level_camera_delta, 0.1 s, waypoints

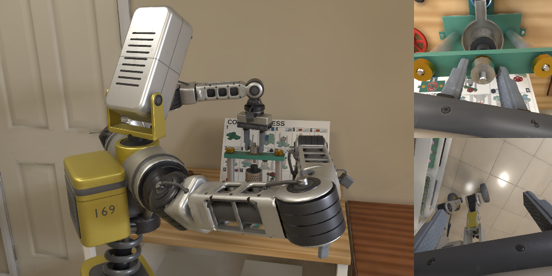R 205 505 837, 0 100 0, 37 0 -93, 110. L 148 482 1403, 0 100 1, -87 -1 49, 42. Base. Camera 720, -1 30 95, 100 3 0

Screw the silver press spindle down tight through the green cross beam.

R500500500499499500500 L500499499500443500479 B500500501
